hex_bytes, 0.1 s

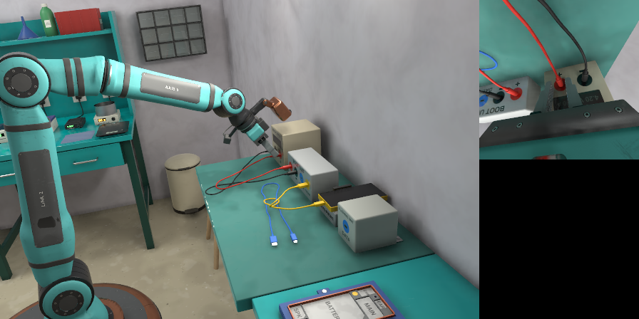R 60 468 1178, 56 82 11, -20 0 98, 24. Camera 529, -4 38 92, 99 10 0

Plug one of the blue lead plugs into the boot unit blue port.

80672979188A8208DAC76
